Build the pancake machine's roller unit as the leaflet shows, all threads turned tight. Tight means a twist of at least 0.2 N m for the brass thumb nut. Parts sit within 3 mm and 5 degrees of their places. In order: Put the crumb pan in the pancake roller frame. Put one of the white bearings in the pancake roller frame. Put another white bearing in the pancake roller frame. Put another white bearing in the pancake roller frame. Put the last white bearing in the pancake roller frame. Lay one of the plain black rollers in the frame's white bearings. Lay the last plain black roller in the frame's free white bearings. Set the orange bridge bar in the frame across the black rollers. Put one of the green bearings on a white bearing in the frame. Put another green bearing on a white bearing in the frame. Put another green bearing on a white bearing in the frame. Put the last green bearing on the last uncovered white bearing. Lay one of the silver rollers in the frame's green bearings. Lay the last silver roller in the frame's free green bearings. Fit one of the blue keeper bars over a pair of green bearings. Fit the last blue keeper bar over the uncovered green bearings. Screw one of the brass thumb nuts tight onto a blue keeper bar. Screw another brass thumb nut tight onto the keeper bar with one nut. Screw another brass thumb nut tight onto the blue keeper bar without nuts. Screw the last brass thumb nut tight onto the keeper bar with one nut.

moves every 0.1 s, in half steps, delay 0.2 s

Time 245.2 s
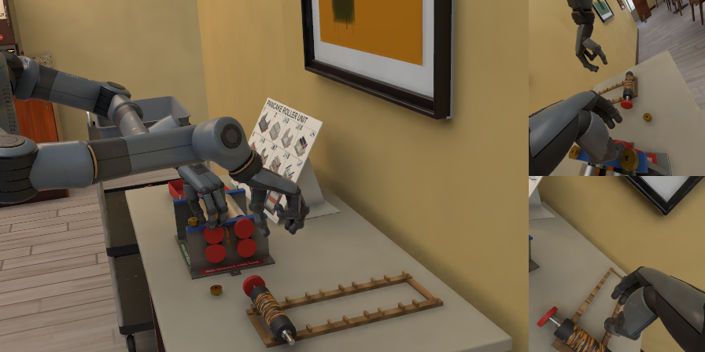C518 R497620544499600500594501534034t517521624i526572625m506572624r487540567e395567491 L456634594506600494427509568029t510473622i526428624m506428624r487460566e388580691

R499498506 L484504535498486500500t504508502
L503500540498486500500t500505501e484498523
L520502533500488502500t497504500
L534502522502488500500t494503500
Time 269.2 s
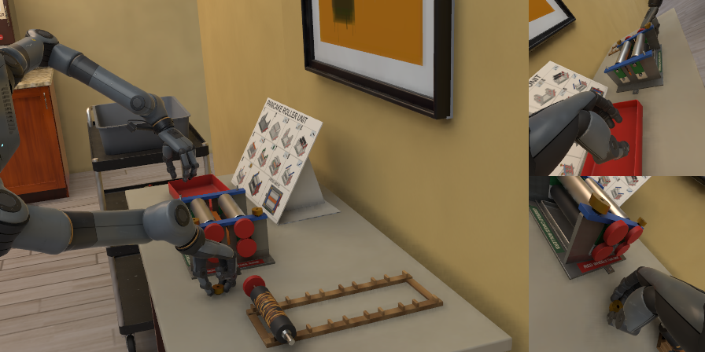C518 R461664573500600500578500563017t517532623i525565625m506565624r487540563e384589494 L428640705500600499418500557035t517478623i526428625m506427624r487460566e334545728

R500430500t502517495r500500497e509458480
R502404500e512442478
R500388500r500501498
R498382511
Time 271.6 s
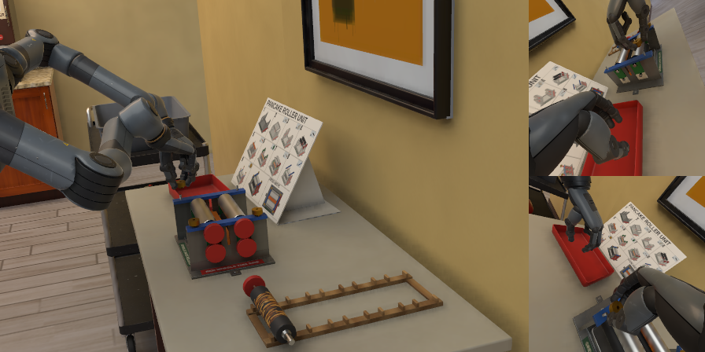C518 R435628650499600500569501572017t516530623i525564624m506564624r486543556e413590542 L428640705500600500418500557035t517478623i526428625m506427624r487460566e334545728

R500498500m500494498
hold
hold
hold
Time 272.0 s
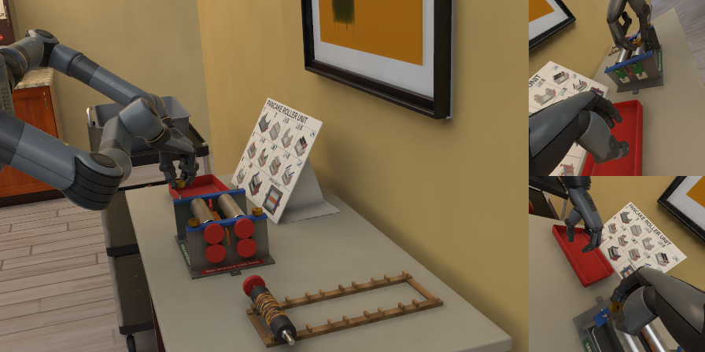C518 R435628650499600500569501572018t516530623i525564624m506564624r486543556e412590542 L428640705500600499418500557035t517478623i526428625m506427624r487460566e334545728

hold
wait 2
R498508498500500498500 L500500498
R493514497501500494500
R493518497
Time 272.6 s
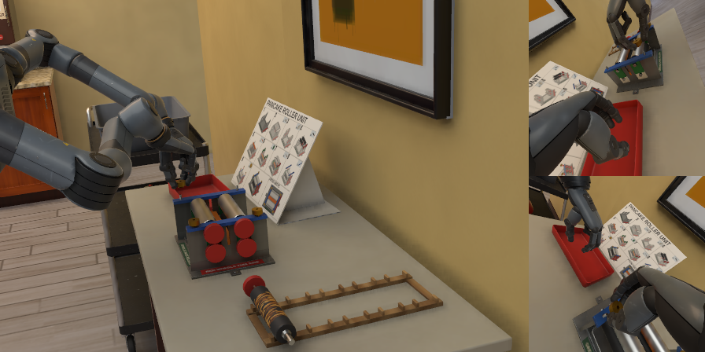C518 R435628650500600500569500572018t517530623i525564624m506565624r486543556e413590542 L428640705500600500418500557035t517478623i526428625m506427624r487460566e334545728

R494518499499500496500
R498514498
R500510500500494500500
R500508498500470500500
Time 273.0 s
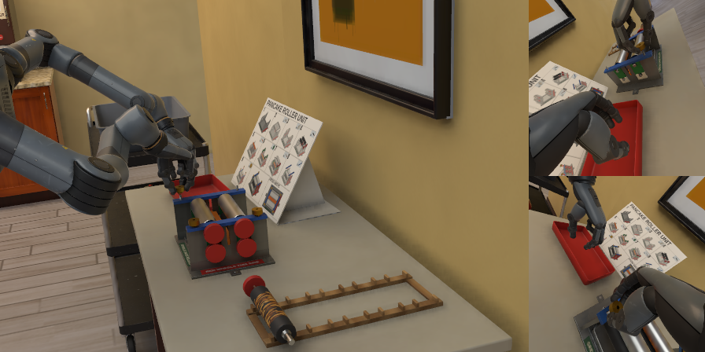C518 R434632650503600500569498572018t517530623i525564624m506565624r486543556e411592541 L428640705500600500418500557035t517478623i526428625m506427624r487460566e334545728

R500508498500446500500
R501504496500434502500t502513496m500493497
R502500498502436502500t502515496i499493498m500492497e523452482
R500498500502462500500t502517495i499492498m500491497
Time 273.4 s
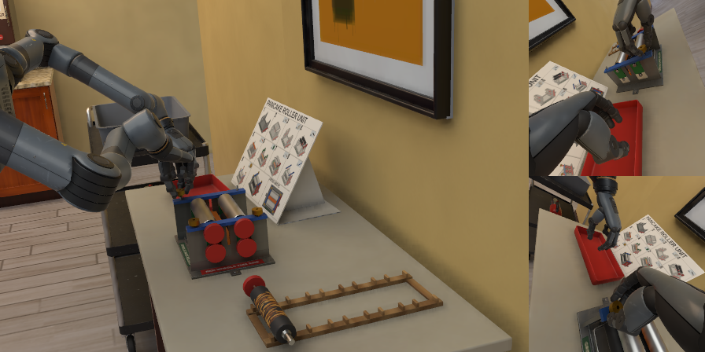C518 R434634650503600500546498589018t517530623i525564624m506565624r486543556e412590538 L428640705500600500418500557035t517478623i526428625m506427624r487460566e334545728

R500498500500488500500t502518495i499491498
hold
R500498500
Rt501512497i500494498m500493497
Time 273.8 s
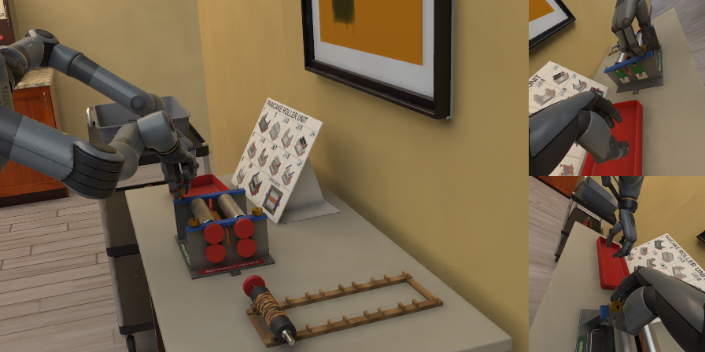C518 R434633650503600501524498597017t517531623i525564625m506565624r486543556e416583536 L428640705500600499418500557035t517478623i526428625m506427624r487460566e334545728

hold
R500502500
R500508500
R498510500500514500500
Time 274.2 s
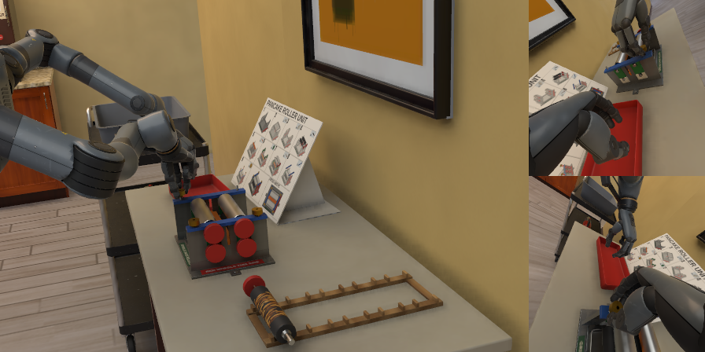C518 R434633650503600501524498597018t516530623i525564625m506564624r486543556e416583536 L428640705500600500418500557035t517478623i526428625m506427624r487460566e334545728

R498504500500542500500
R498502502500568500500t502514496
R500502502500584500500t503515495i500493498m500492497
R500502502500590498500t503517495m500491497e475546551
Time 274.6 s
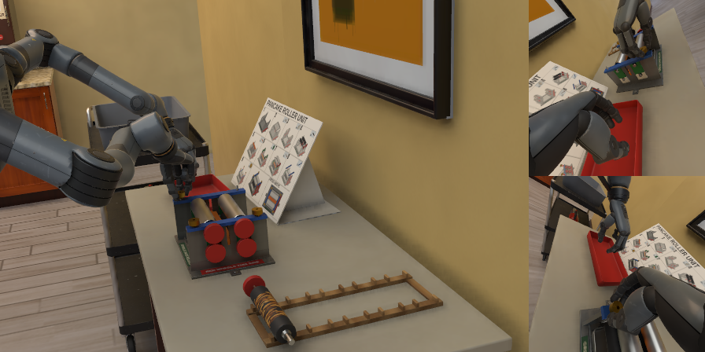C518 R434635650502600501544498590017t516530623i525563624m506565624r486543556e414587536 L428640705500600500418500557035t517478623i526428625m506427624r487460566e334545728

R500502502500592498500t503518494i499492498m500490496
R500500502500588498500
R500500502500578498500
R500500502500556498500e483512556
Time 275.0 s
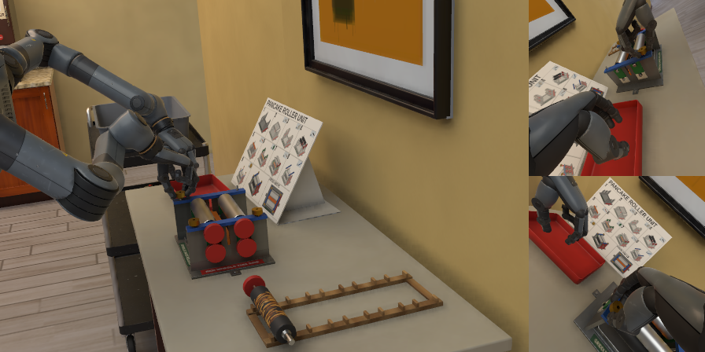C518 R434635650503600500590498543017t516531623i525563624m506565624r486543556e408597547 L428640705500600500418500557035t517478623i526428625m506427624r487460566e334545728

R498500500498526500500
Rt503514496i500494498m500491497
Rt503516495i500492498m500490496
Rt502514496i500494498m500491497
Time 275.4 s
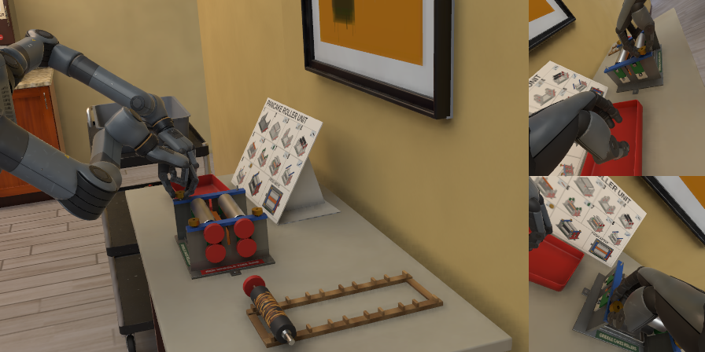C518 R434635651503600498599498510016t516531623i525563625m506565624r486543556e404601558 L428640705500600499418500557035t517478623i526428625m506427624r487460566e334545728

Rt502511497i500495498m500493497
Rt501509498i500496499m500494498
R498500498501500496500t500503499i500498500m500498499
R500498498503500493500t500499500i500500501m500501500
R512494498503500491500t500499500i500501500
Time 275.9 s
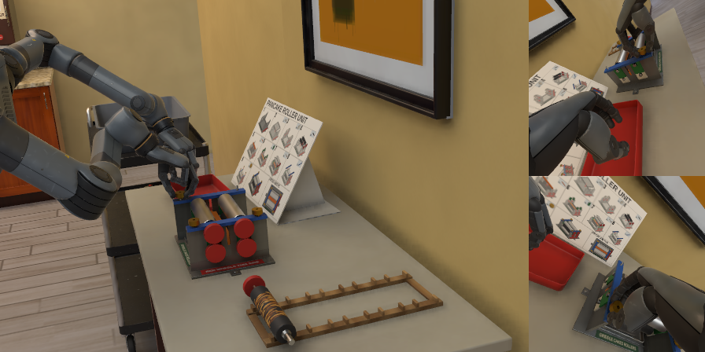C518 R434635651503600498599497511018t516531623i525564625m506565624r486543556e404601558 L428640705500600500418500557035t517478623i526428625m506427624r487460566e334545728

R522490498503498493500t500499500i500502500m500501500
R524492512503490495500t500500499i500503500m500503500
R525496526502482498500t500499499i501506500m500506500r500499502
R531498525500478498500t501501499i501506500r500499505
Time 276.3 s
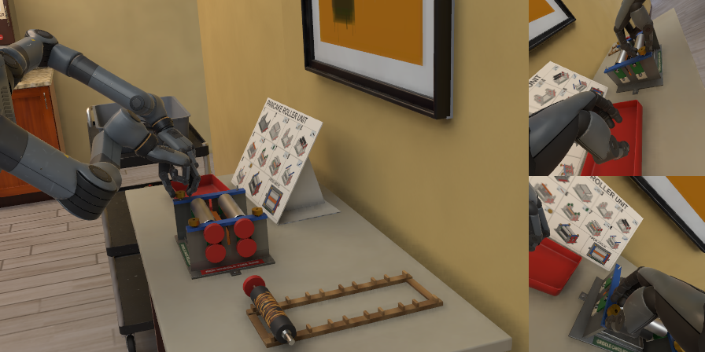C518 R436634651508600500599492512028t516522624i525566625m506567624r486543556e405600557 L427640705500600499418500557035t517478623i526428625m506427624r487460566e334545728

R537500514500478500500t501504499r500499505
R536500498500478500500t500506499r500499505 L502500500
R531500482500478500500t498507499r500499505
R519500468500476500500r500499505e514488451 L501498496
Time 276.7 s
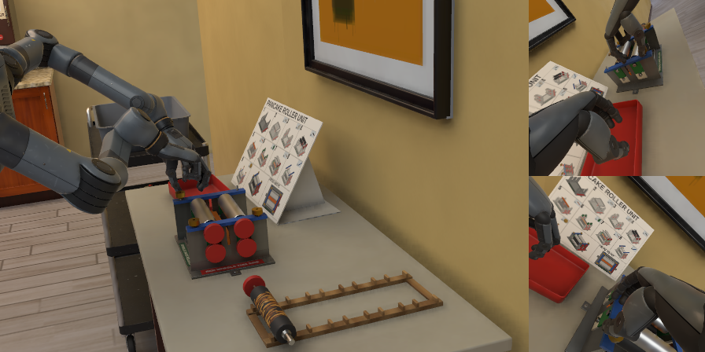C518 R442634656508600502596492528038t520518624i526572625m506572624r487542561e407597557 L428640705500600499418500557035t517478623i526428625m506427624r487460566e334545728

R502500463500476500500t494501499e510490443
R482502469500476500500t495497500 L501498496
R469502483500476500500t496494501
R464502502500476500500t498493501
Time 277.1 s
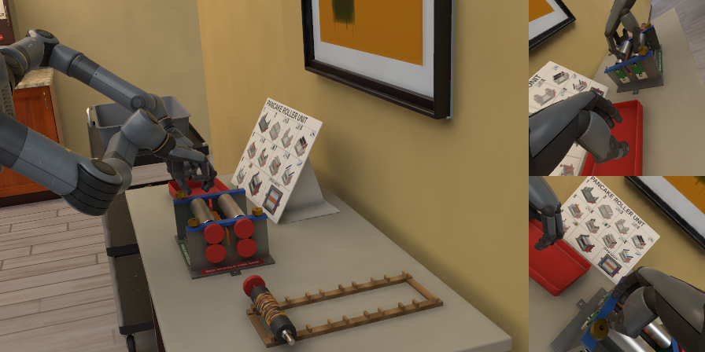C518 R445633650508600503589491544027t517529622i526572625m506572624r487541566e410595548 L428640705500600500418500557035t517478623i526428625m506427624r487460566e334545728

R465500518500476500500t500493501 L496500503
R473500531500476502500t503494501
R487498541502478502500t505498501
R503498540502478500500t506502501
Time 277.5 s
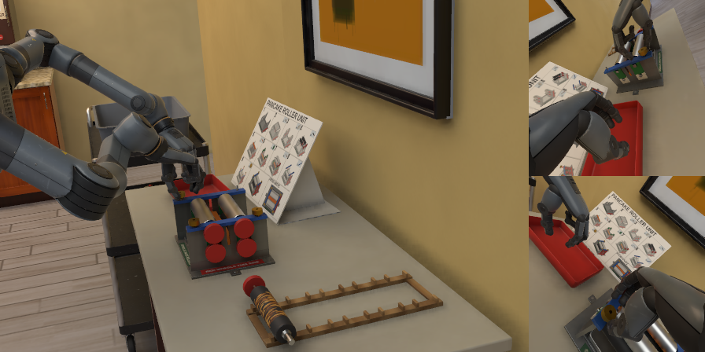C518 R437634651507600504580492560037t511519623i526572625m506572624r487541566e409595543 L428640704500600500418500557035t517478623i526428625m506427624r487460566e334545728

R520500533500478500500t505506500
R531500517500478500500t503509500
R535500500502478500500t500510499
R531498482502478500500t497509499
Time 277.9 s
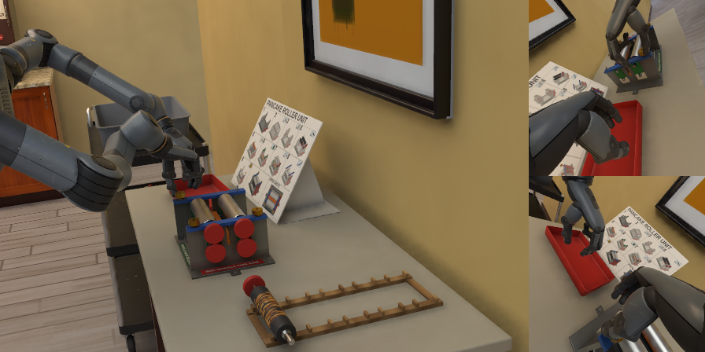C518 R438634659506600505568492572041t519515624i526572625m506572624r487541566e411593547 L427640705500600500418500557035t517478623i526428625m506427624r487460566e334545728

R523500468500478500500e514474463 L503500495
R505502460500478500500t494499500
R487502464500478500500t495494501
R470504479500476500500t496490502
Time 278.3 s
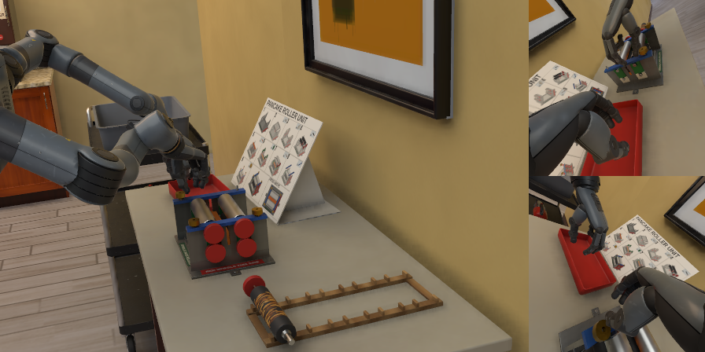C518 R442633656505600507555491583025t520531622i526572625m506572624r487541566e414588543 L428640705500600499418500557035t517478623i526428625m506427624r487460566e334545728

R459502495500476500500t499488502
R458500516500476500500t502489502 L496498503
R465498531500476500500t504494501
R483498540500478500500t505499500
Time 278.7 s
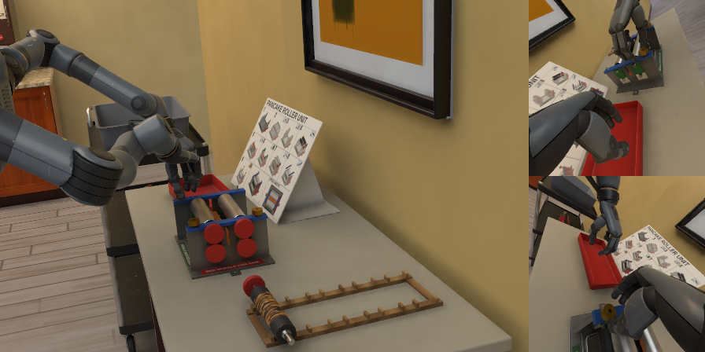C518 R437634651504600508540491591035t512521623i526572625m506572624r487541566e414586536 L428640704500600500418500557035t517478623i526428625m506427624r487460566e335546728

R501500538500478500500t505504500
R517500529500476502500t503508500
R531498517500476500500t501510499
R536498500500478500500t497510499
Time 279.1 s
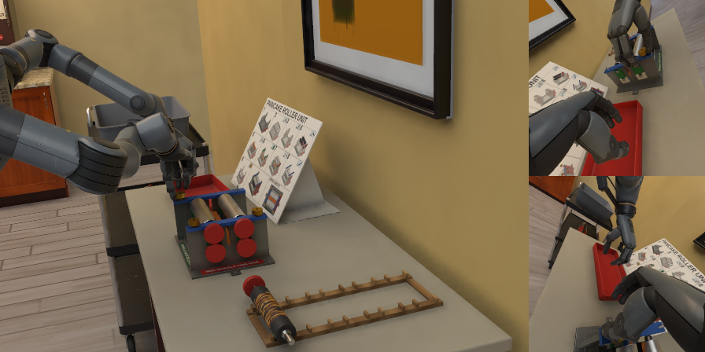C518 R433634659502600508523492597043t519513624i526572625m506572624r487541566e416583541 L428640705500600500418500557035t517478623i526428625m506427624r487460566e334545728

R535500482500478500500t494506499
R523502468500478500500t492500500 L504500497
R507502460500478500500t493495500 L503500495
R487502462500476500500t495490501
